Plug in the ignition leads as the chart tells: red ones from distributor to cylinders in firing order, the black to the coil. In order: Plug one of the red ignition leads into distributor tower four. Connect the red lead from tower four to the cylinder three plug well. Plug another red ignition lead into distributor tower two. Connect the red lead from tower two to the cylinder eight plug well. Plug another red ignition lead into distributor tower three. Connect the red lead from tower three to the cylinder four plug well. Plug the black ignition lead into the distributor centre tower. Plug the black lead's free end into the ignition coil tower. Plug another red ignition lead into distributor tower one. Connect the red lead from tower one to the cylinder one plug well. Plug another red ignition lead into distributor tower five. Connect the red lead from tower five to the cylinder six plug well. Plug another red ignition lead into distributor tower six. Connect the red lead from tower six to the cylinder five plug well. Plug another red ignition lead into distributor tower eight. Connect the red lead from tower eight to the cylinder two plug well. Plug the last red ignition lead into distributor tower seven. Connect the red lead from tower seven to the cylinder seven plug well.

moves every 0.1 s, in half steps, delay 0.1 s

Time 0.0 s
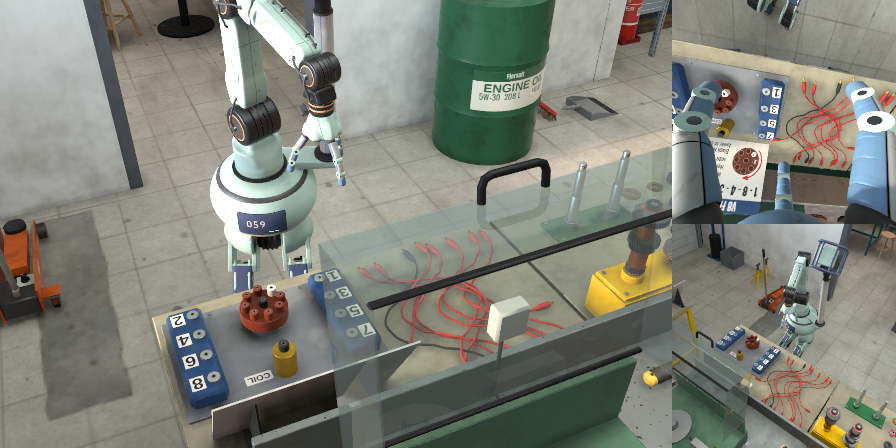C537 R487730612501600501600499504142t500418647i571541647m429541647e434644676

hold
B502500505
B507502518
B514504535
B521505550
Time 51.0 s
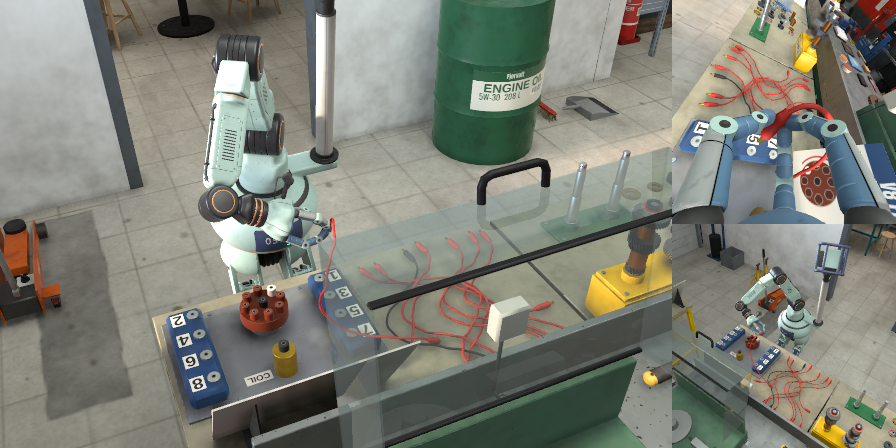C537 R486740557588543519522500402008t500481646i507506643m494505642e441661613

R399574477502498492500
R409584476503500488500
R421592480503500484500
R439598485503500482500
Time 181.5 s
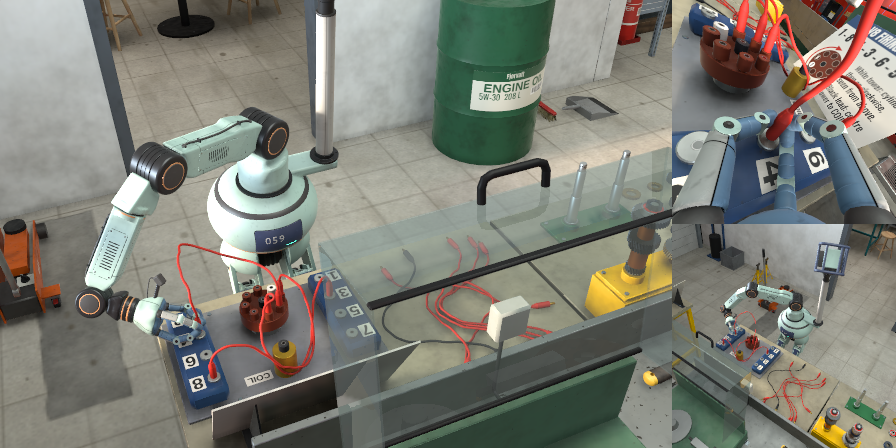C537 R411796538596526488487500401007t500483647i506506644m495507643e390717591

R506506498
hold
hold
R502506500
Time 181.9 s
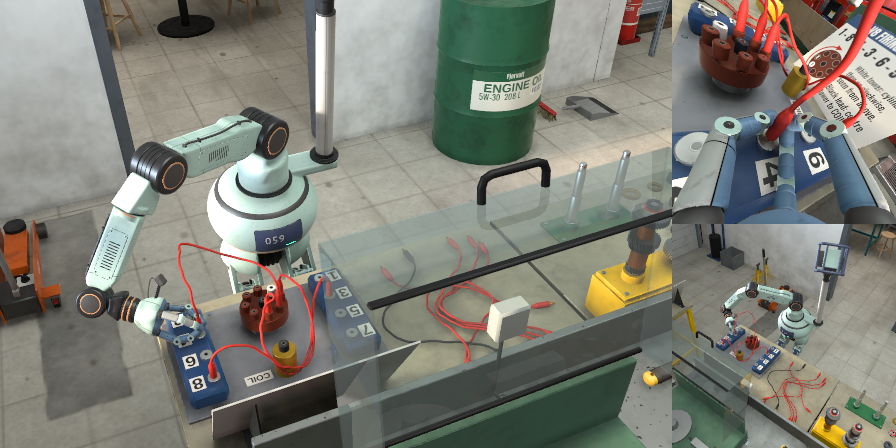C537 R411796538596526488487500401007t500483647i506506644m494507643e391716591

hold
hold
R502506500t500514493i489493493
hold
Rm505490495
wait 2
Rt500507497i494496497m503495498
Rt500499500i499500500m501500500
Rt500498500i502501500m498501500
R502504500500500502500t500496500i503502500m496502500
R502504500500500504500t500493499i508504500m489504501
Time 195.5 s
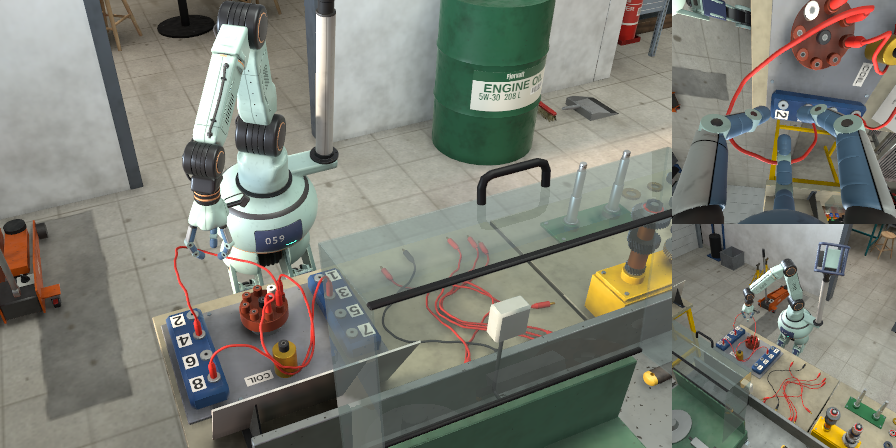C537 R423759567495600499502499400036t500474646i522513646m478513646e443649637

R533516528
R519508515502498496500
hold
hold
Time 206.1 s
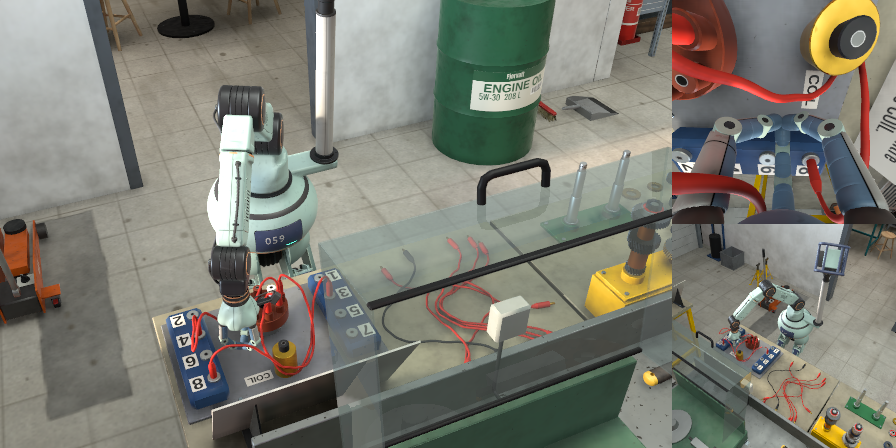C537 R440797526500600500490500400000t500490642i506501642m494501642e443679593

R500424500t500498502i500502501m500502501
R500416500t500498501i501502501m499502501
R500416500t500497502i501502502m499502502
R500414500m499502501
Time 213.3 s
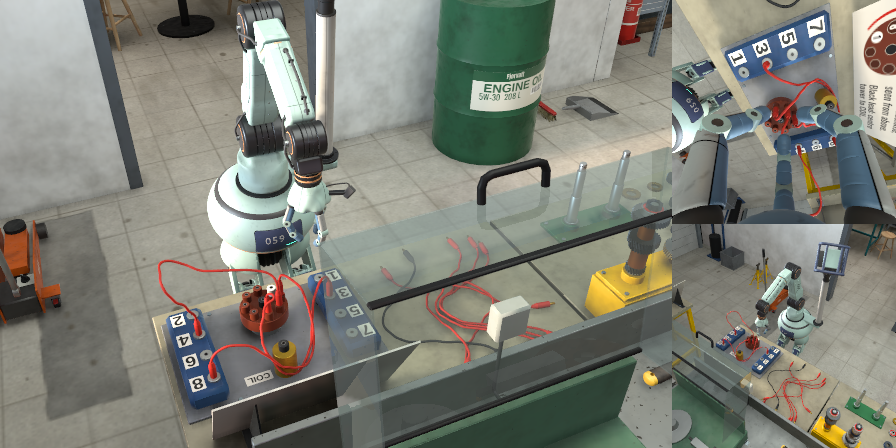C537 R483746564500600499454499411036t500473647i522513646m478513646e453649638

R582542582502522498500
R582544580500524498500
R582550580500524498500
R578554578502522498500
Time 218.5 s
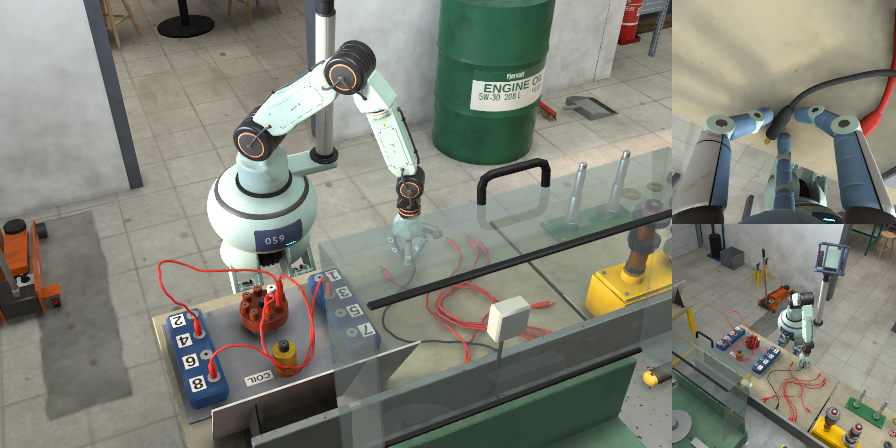C537 R543816626501600500409501460029t500477647i519511646m480512646e504676634

Rt500505500i497498500
Rt500505500i497498500m503498500
Rt500505500i497498500m503498500
Rt500499500i496498500m499500500
Rt500506497i494496497m506496497
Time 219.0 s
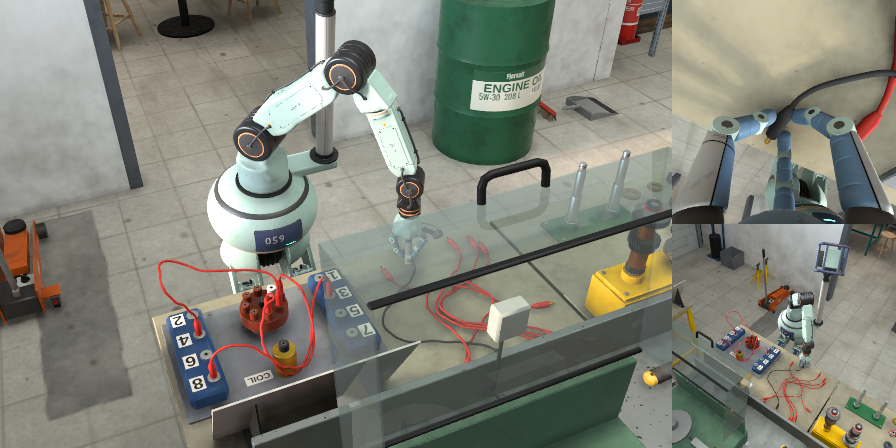C537 R543816627501600500409501460022t500481647i516509647m483510647e504676634

Rt500516492i482490489m518489489
Rt500525486i473485480m528483480
Rt500526485i473483479m526484481
Rt500526485i477481481m518486487
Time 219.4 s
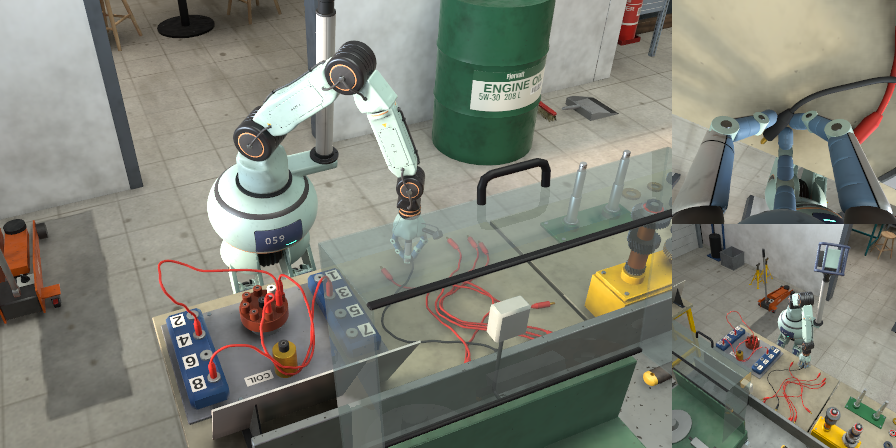C537 R543816626501600500409501460010t500483646i508509643m494507641e504676634

Rt500525486i482481484m513486490
hold
Ri483480484m512485489
Rt500520490i485487488m510490492
Rt500507497i495494497m503496498
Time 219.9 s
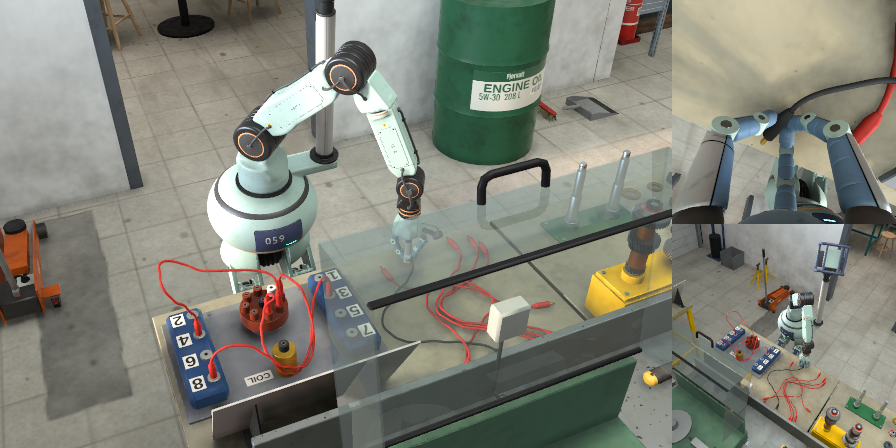C537 R543816626501600500409501460009t500483646i507509643m495507641e504676634

Rt500499500i501501500m499501500
Rt500498500m499501500
hold
hold
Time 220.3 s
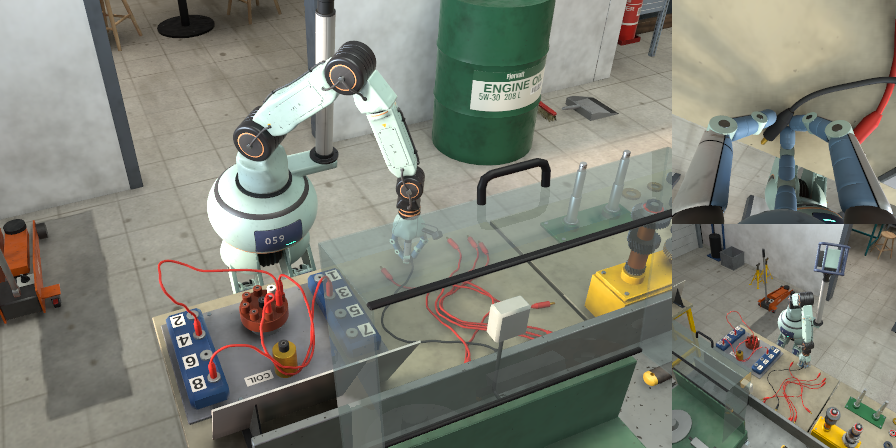C537 R543816626501600500409501460013t500481645i509511644m493509642e504676634

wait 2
Rm499498500
R498508500t500499501i500498499
R498510500
R498512500
R498514500
Rt500498502
Ri500497500m499498500
hold
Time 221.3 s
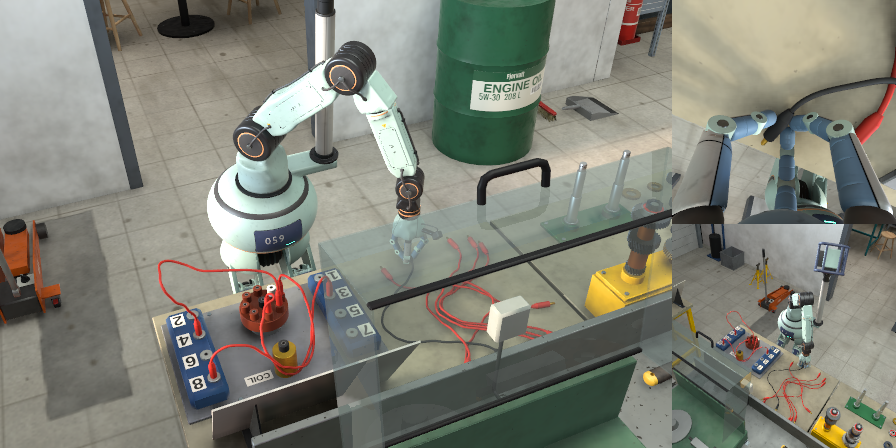C537 R543817626501600501409501460013t500482644i509511643m493509642e504676634

Rt500497503
Rt500499502i503495501m494497503
R498510500t500509496i491490494m506491496
R498508500t500519490i481484485m517486487
Rt500522487i477483481m521485483
R498506500t500523487i479484482
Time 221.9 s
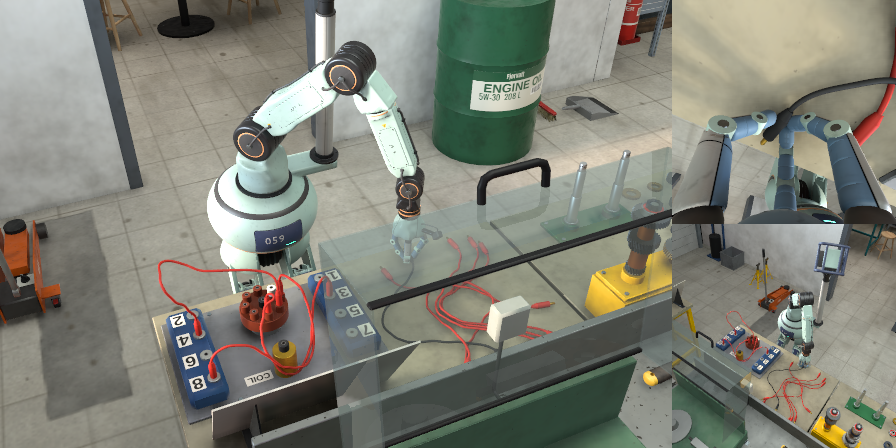C537 R543817626501600501409501460009t500482644i507508642m495507641e504676634

Rt500522488i480484483m518485485
Ri481484484
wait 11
R500478496498500500500i482483484m517484485
R501448488496500500500
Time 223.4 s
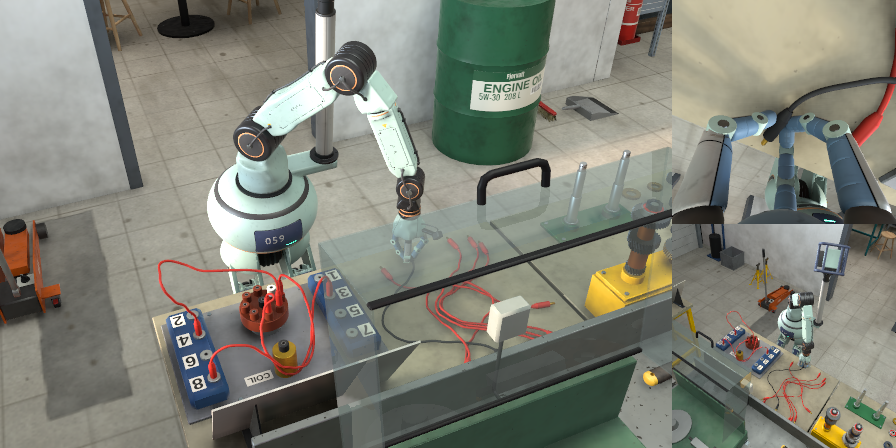C537 R543817626501600500409501460008t500482644i507508642m495507641e504676634

R510418465494496498500t500524487
R517402443490492496500
R523400429488492495500
R528404419486490495500
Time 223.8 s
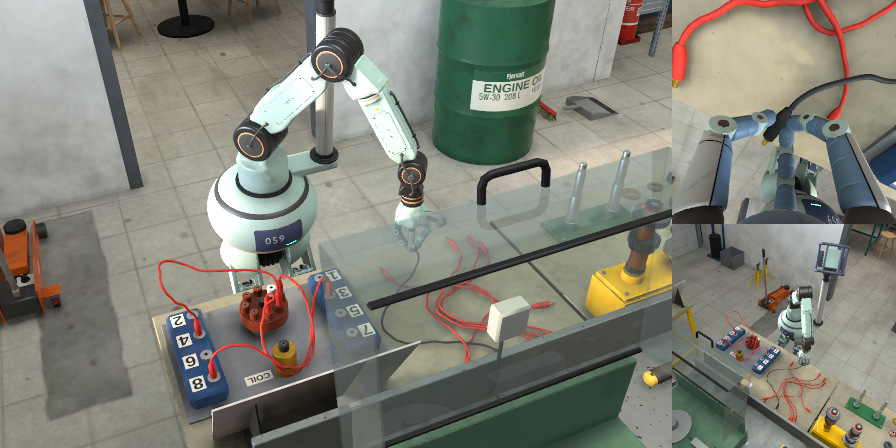C537 R545800619503600496410501457008t500481645i507507642m496506641e495667636

R528410415486490495500t500524486m516484486
R528412413484490493500
R528414415484490491500
R530412413486488491500
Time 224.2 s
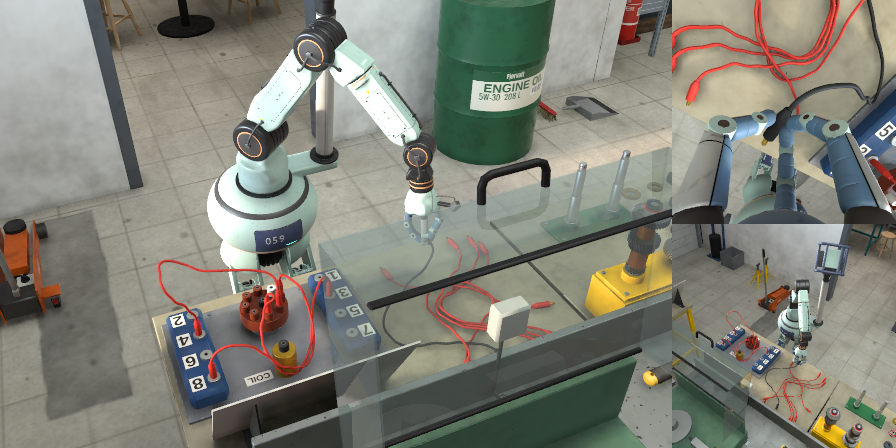C537 R551780600509599486413500450008t500481645i507507642m496506641e486661636

R528414413486490493500
R528414415484490491500
R528412415484488491500
R526410417483488489500i482484485m515483485
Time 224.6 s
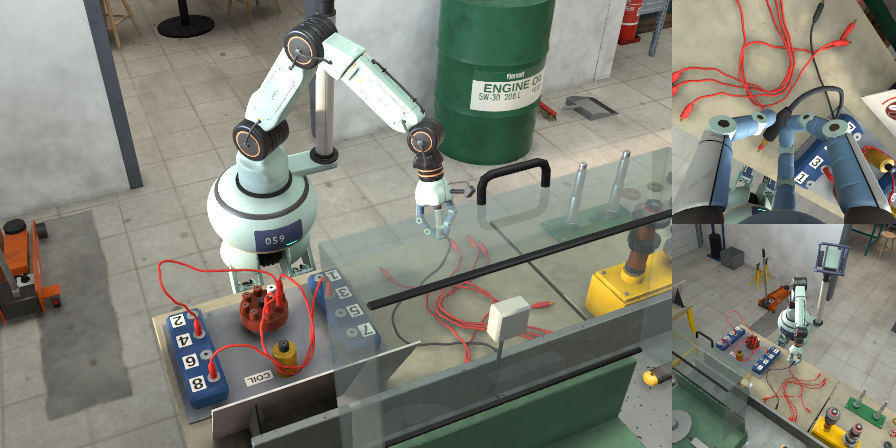C537 R558760581517596476418500443008t500481645i507507642m496506641e481659634

R522404423483484487500
R521398431483482485500
R517392443481478483500
R512386453479474481500
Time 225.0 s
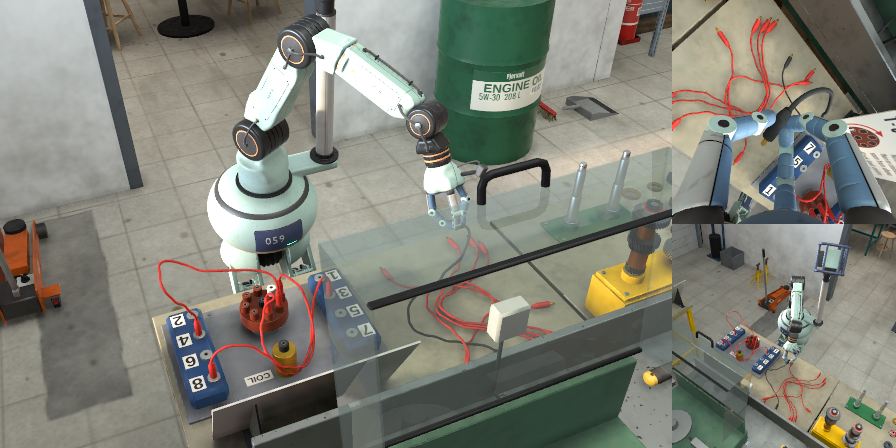C537 R564739563529590468425501434008t500481645i507507643m495506641e478658633

R506382464479470477500
R505378472479466475500
R505378474481466473500
R505380474483466473500
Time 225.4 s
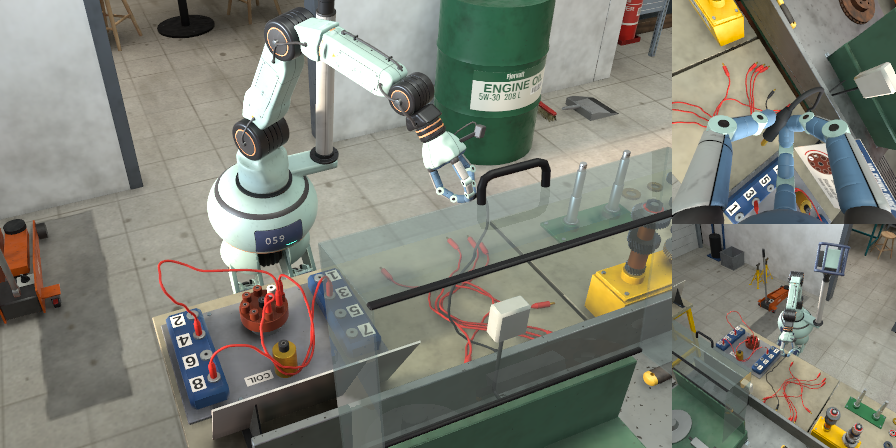C537 R566712555551578464442500418008t500481645i507507643m495506641e470654635

R505380474485464473500
R505380474487464471500
R505380474489466468500t500525485i483483485m514482485
R507382472491466468500
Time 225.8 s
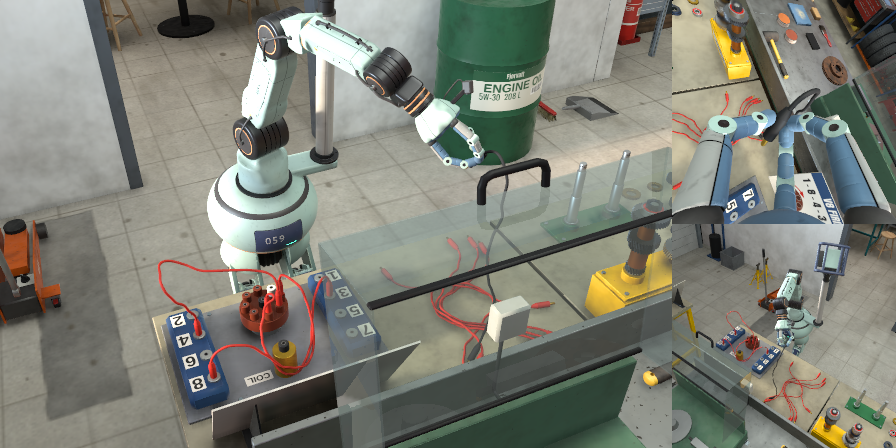C537 R568684549575560473466500406008t500481645i507507643m495506641e466654633

R507390474495468470500
R507404476497472472500
R507426480497478478500
R505448486499484484500
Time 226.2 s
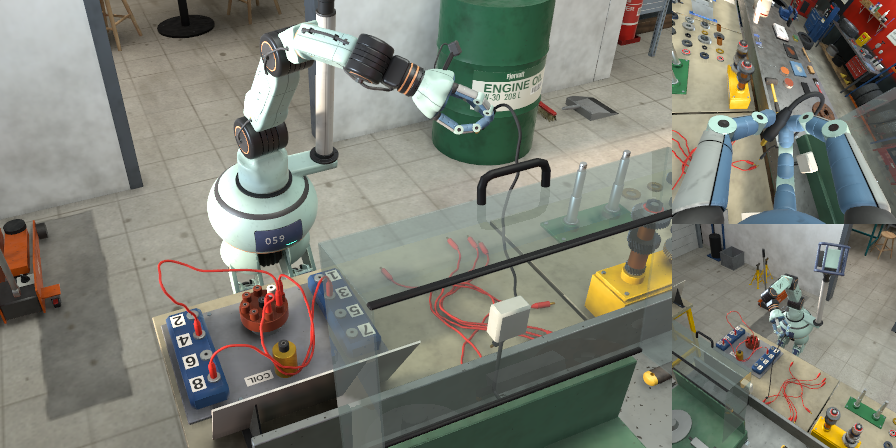C537 R569659544591541489488500401008t500481645i507507643m495506641e469661621

R504476494500492490500
R502494498500496496500
hold
hold
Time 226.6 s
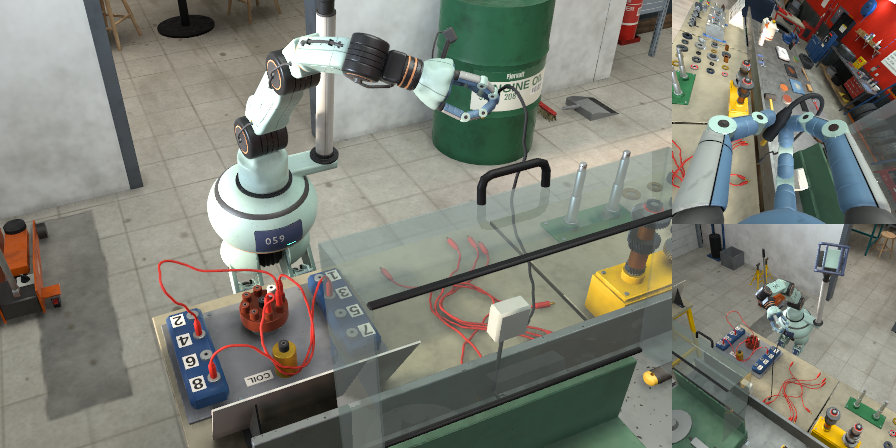C537 R570652543594534496496500400008t500481645i507507643m495506641e471667613

hold
Ri484483486m514482486
hold
hold
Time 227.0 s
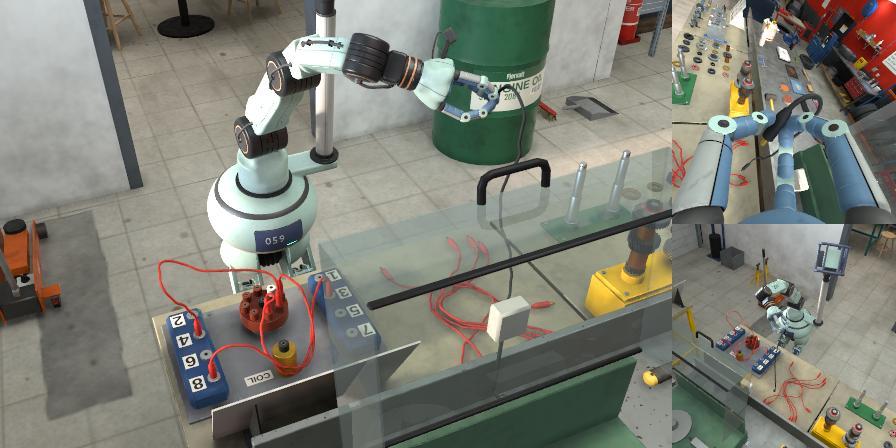C537 R570652543594534497497500400008t500481645i507507643m495506641e472667613

hold
hold
hold
R476508511500496500500
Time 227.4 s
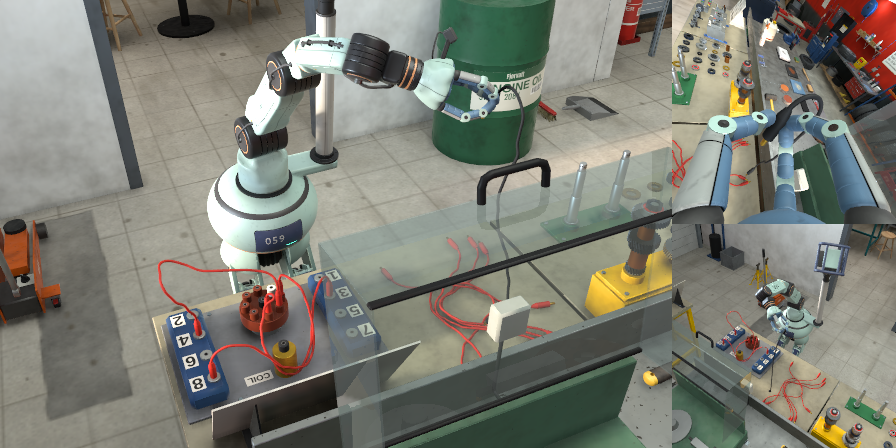C537 R570652543594534497497500400008t500481645i507507643m495506642e472667613

R449518524500492502500
R422524540500488502500
R404538547500486504500
R402558547500486506500
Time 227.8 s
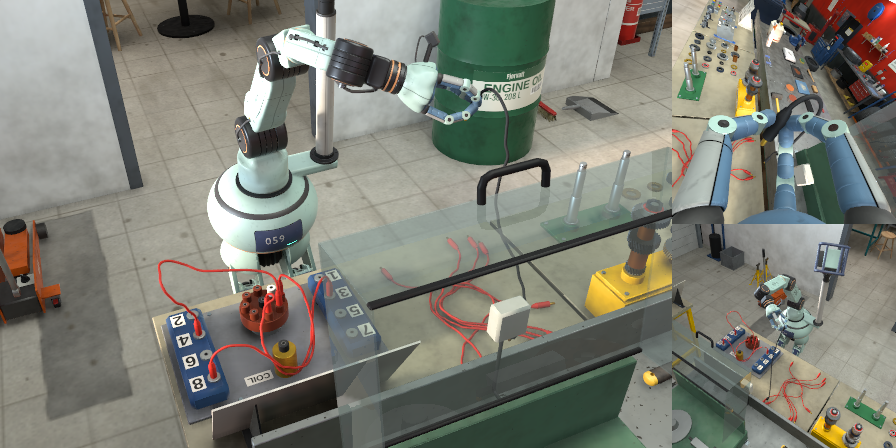C537 R560655548594535502502500400008t500481645i507507643m495506642e464659621

R412574542500488506500
R427590533500492508500i485483486m513482486
R441604525500496508500
R455616518500500508500
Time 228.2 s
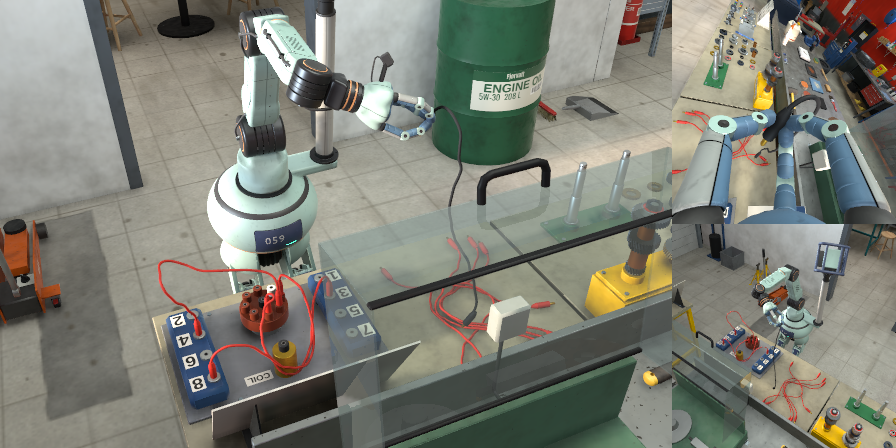C537 R541671557592537508509500400008t500481645i507507643m495506642e454651633

R465620512498504508500
R464618508498506508500
R456616508500508508500
R442608507500508508500
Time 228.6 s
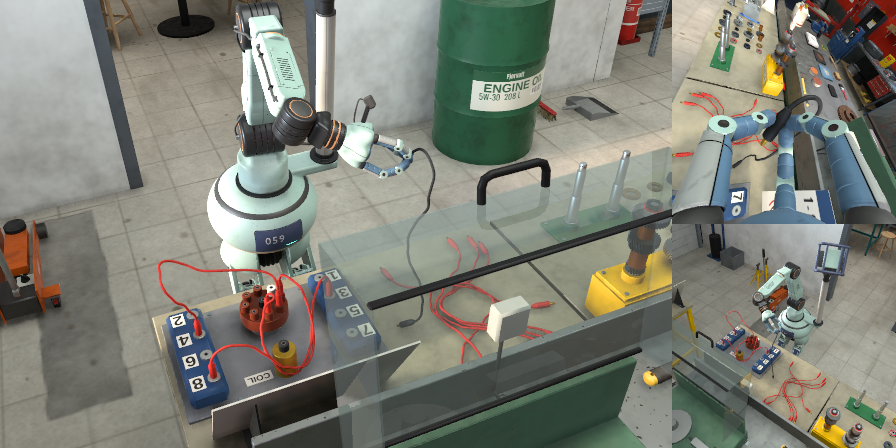C537 R532697560591541506506500400008t500481645i507507643m495506642e452649637

R426598507500508508500
R410584506500510508500
R400570505500510510500i486483487m512481487
R392560505500510510500
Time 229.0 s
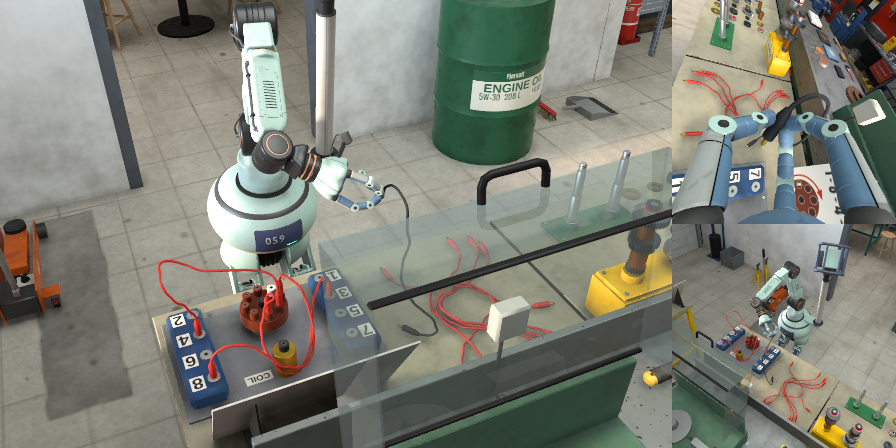C537 R516719561589546499499500400008t500481645i507507643m495506642e449649637

R390554505500510508500
R386552505500510508500
R386550503502510510500
R388550503502510510500
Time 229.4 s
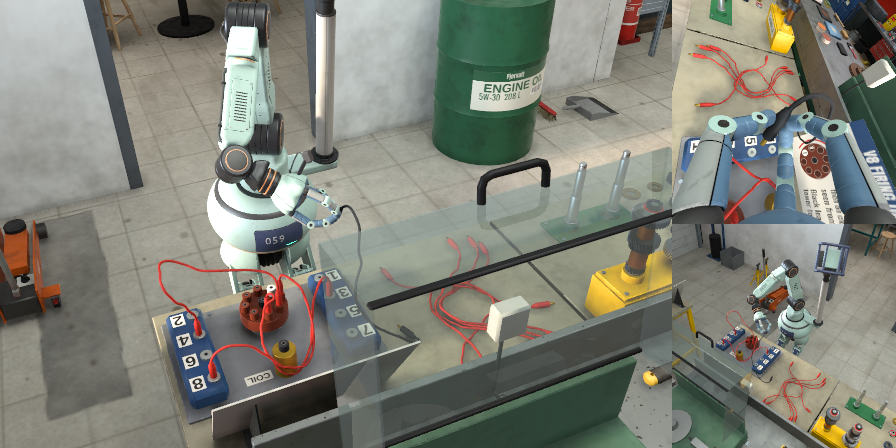C537 R491732562586550492491500400008t500481645i507507643m495505642e445649636

R388552503500510508500
R388556503500510506500
R390562501502510504500
R396572499502508500500
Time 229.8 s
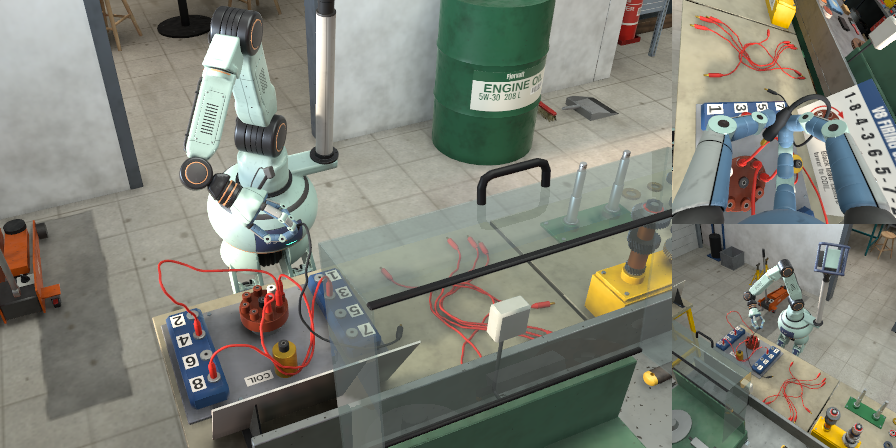C537 R466744562582555485483499401008t500481645i507507643m495505642e438651631

R404582496500506496500
R420596494497502488500
R442604493495500482500
R482600491495500482500t500524487i478485481m520486483
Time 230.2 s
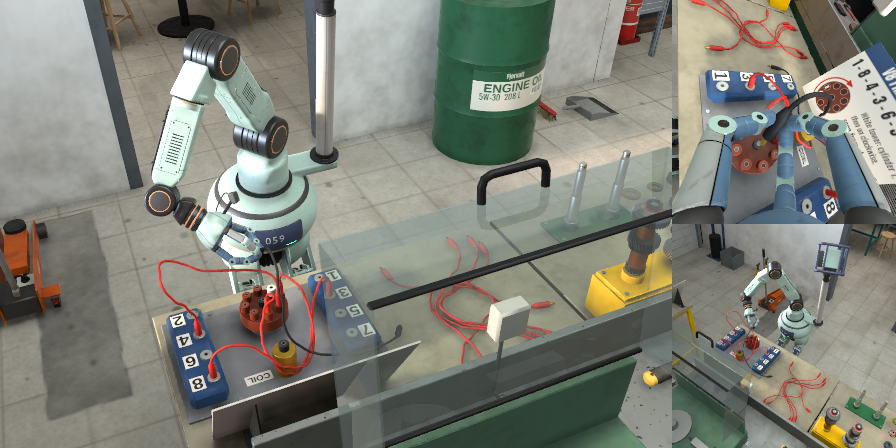C537 R446762562584550482479500402008t500481645i507507643m495505642e423661616

R522584489497502486500
R546548490498502492500
R548516490
R530502495
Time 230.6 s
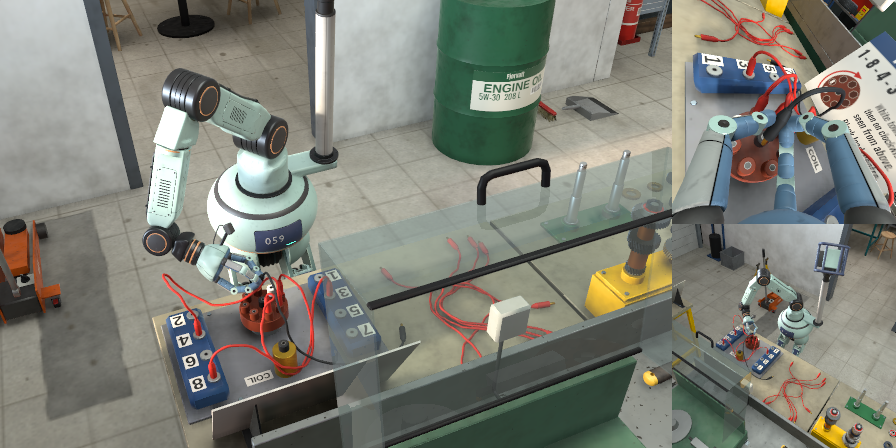C537 R447779559589540480478500402008t500481645i507507643m496506642e415676602

hold
hold
hold
hold
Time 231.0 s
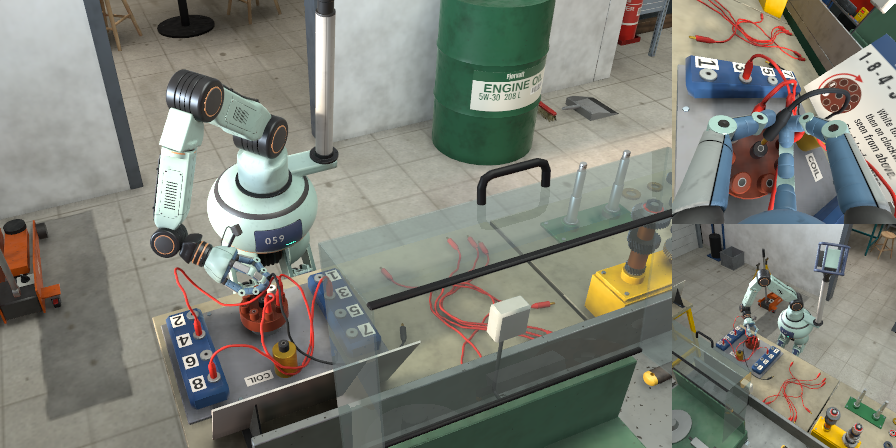C537 R450779559589540480478500402008t500481645i506507643m496506642e417676601

hold
hold
hold
hold
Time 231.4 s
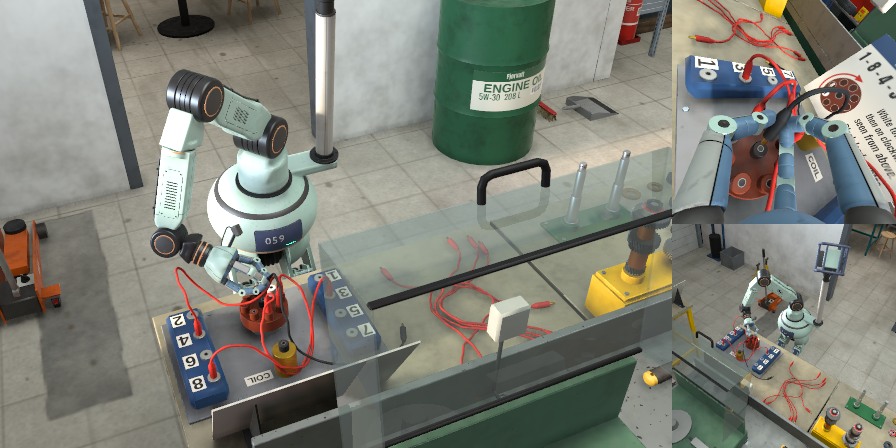C537 R451779559589540480478500402008t500481645i506507642m496506642e417676601

hold
R502504498t500521489i483486486m515488487
R500510498t500518491i485488489m513489490
R498516498t500516493i487489491m511490492
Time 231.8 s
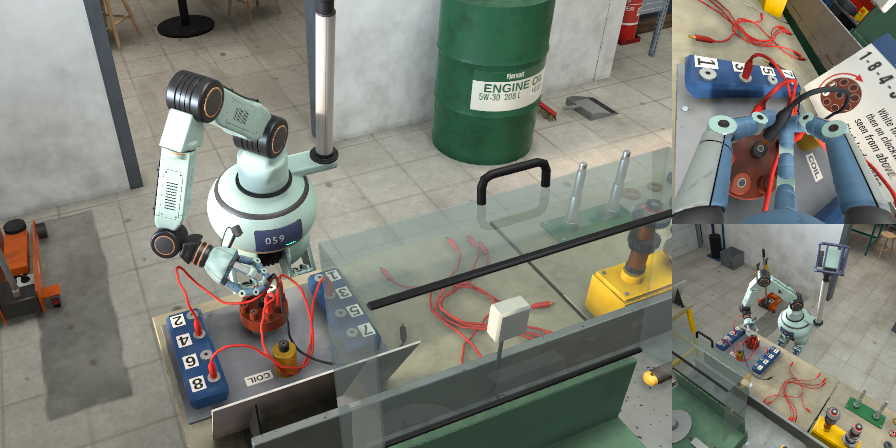C537 R451780559589540480478500402008t500481645i506507643m495506642e417676601

R498518498t500515493i489490492m509491493
R500518496t500515494m508492494
R504516496t500514494i490491493
R506512496m507493494
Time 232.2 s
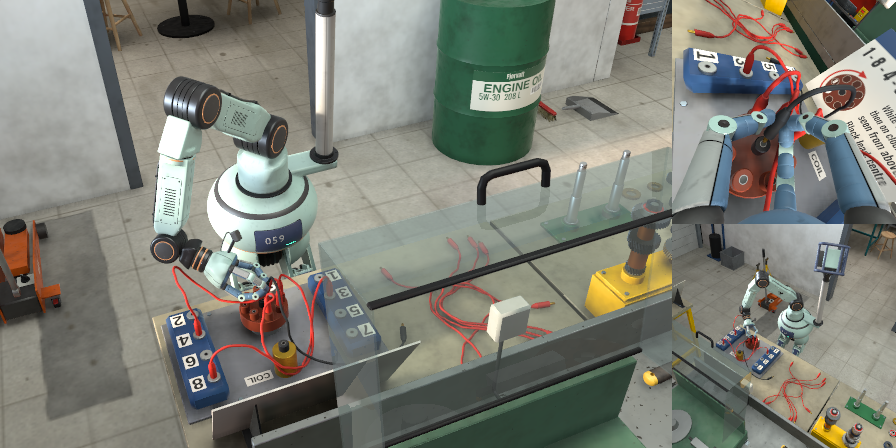C537 R450784558589540480478500402009t500480646i507507643m495506642e415679599

R504510496t500514494i490492494m507493495
R496508498i490492494
R490506502i490492494m506493496
R486506505
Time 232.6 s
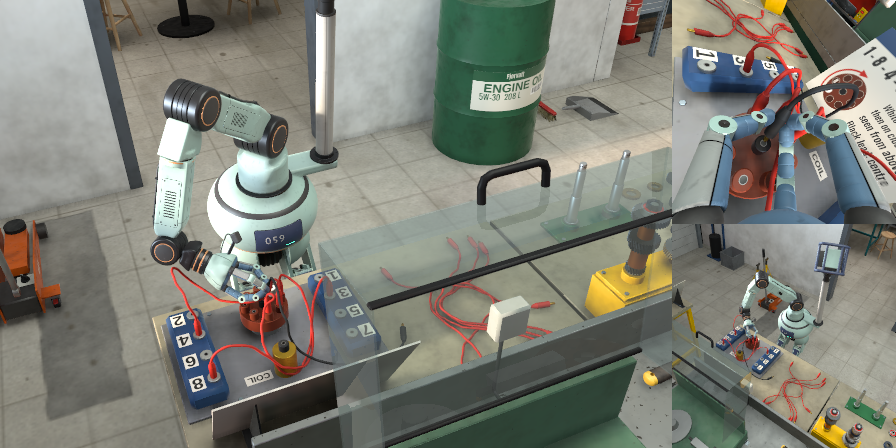C537 R450784558590540480478500402009t500480646i508506644m496506642e415680598

R484506505
R482508503
R484504503
R492504502
